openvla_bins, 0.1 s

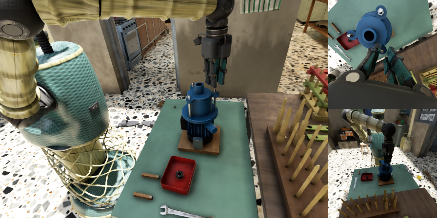R 180 -105 635, 12 81 57, 89 -34 29, 20. Camera 597, -13 -81 -57

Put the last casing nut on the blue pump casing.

120 119 138 127 120 122 55
